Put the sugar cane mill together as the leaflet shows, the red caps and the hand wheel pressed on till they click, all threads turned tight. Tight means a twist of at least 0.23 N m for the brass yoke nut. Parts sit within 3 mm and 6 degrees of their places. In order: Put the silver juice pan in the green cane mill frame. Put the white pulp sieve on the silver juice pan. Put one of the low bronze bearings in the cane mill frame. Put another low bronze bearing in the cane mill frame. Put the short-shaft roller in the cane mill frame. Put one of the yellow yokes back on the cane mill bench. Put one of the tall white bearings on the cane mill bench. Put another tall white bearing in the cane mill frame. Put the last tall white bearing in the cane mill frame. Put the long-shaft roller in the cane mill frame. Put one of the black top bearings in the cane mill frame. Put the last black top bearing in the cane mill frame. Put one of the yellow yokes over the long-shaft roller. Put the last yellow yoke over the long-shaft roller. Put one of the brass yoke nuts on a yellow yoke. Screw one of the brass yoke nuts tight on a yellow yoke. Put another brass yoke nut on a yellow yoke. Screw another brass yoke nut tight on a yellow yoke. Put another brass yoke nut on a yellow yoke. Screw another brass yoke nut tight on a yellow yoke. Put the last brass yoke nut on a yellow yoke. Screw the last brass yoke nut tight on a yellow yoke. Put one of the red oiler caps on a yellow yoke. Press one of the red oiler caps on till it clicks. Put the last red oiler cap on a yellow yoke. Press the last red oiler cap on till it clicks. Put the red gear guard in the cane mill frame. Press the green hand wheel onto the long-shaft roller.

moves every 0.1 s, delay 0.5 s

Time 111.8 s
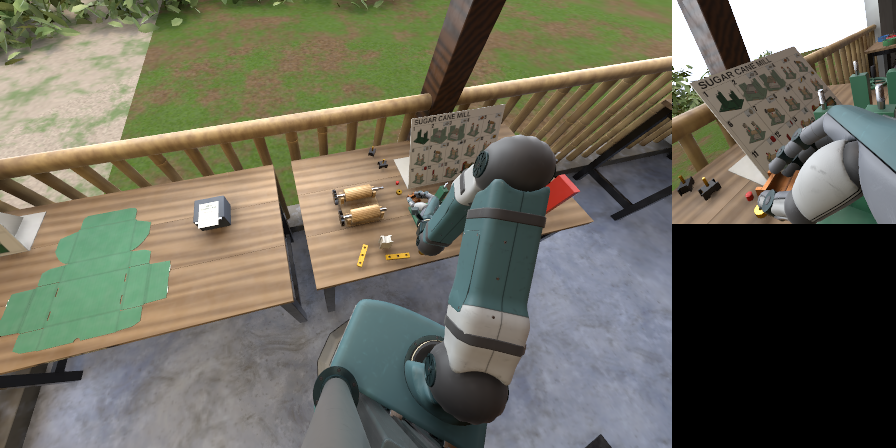C561 R574672376461549578587492549020t515529624i522562625m504566625e568564309 E526561

R534506496500507500500
R521504496
hold
R503501499500501500500
hold
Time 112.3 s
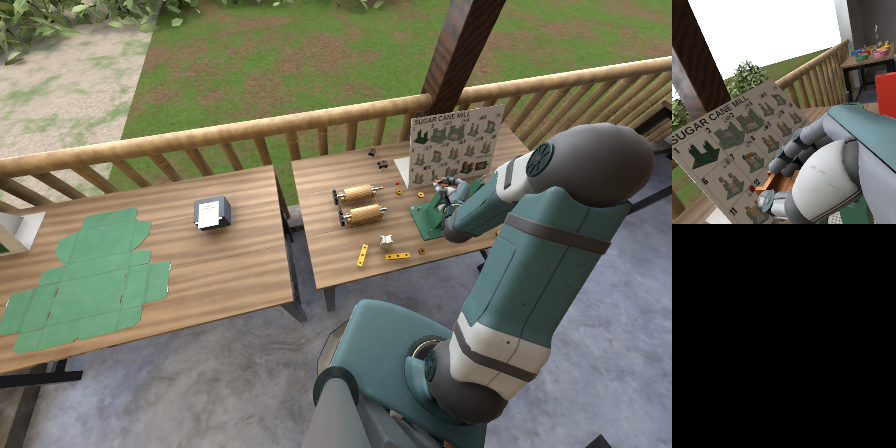C561 R592655376471548583593491537020t515529624i522562625m504566625e573551295 E526561

hold
R499504499503500499500
R499509499506500498500
R499513499506500498500
R499514499505500499500
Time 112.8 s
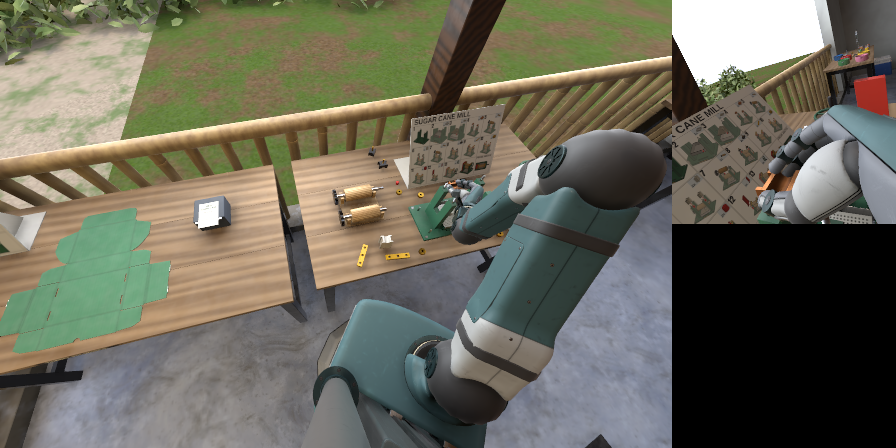C561 R602657375477548584595492531020t515529624i522562625m504566625e577552295 E526561

R499514499
R499512499
R500509500
R500507500
R500508500
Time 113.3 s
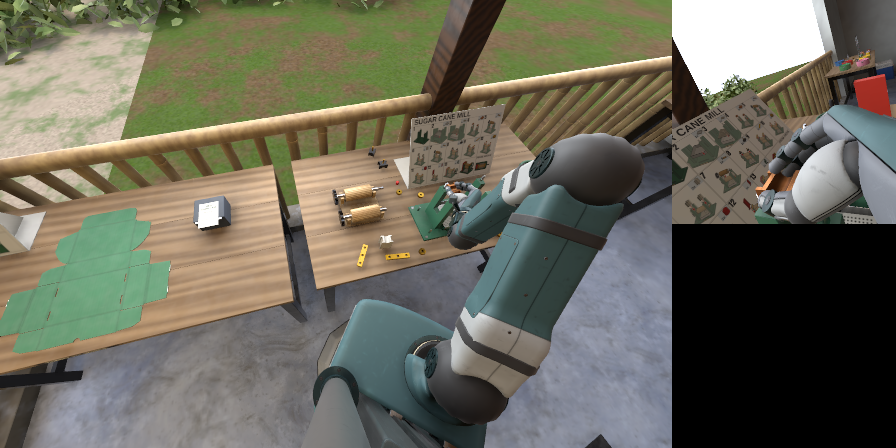C561 R602660374478544587595488530020t515529624i522562625m504566625e579558299 E526561

R499509500
R499506500
Rt499511497i499493497m501490496
Rm501488496
hold
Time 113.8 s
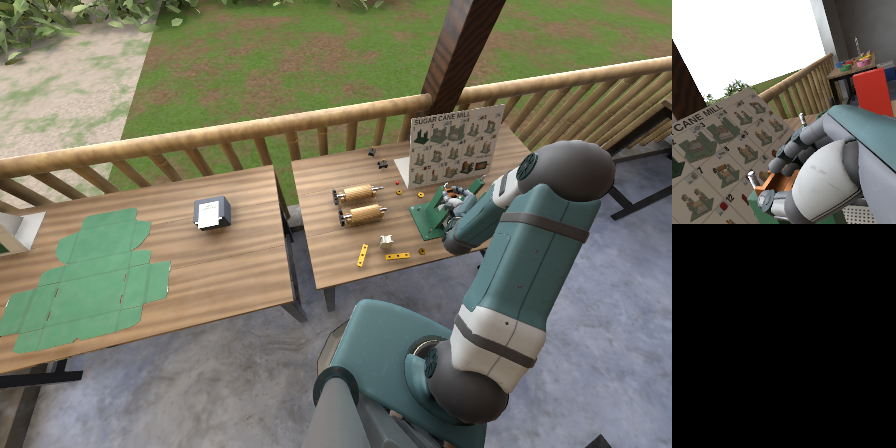C561 R602665374478541588595487529020t515529624i522562626m504566625e581564304 E526561

R501502501
R500509501
R500518501
R501525501
R501527501t497508498m500486495
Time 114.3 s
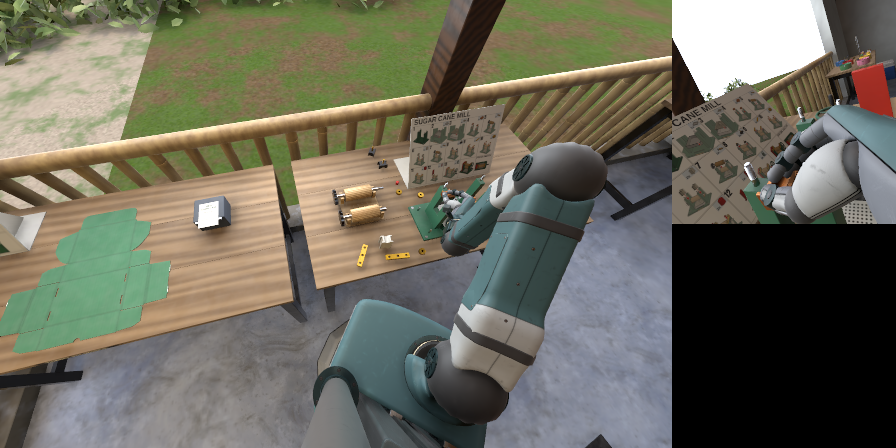C561 R602668374478541588595487530009t517534623i520550621m504566626e581566305 E526561

R501528501
R501528501
R501527501
R500525501
R501519501
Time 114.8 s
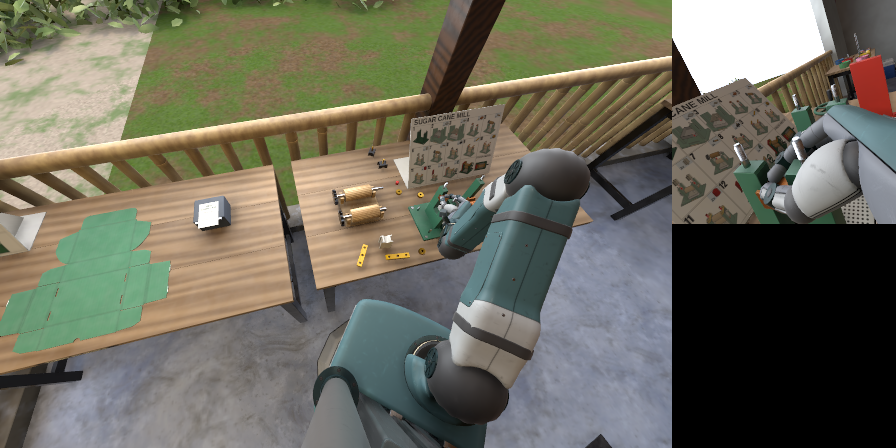C561 R602675374478541588595487530008t517535623i520550621m504567626e582571309 E526561

R501513501t497509497i500499500m501485493
hold
R501504501
hold
hold
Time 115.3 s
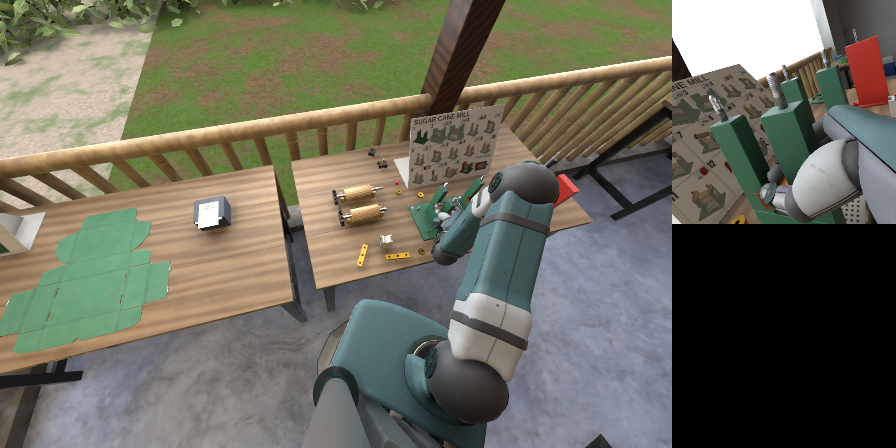C561 R601688374478541588595487530008t517535623i520550621m504567626e585584314 E526561

R500500501t496508497m501485494
hold
hold
hold
R500500500
hold
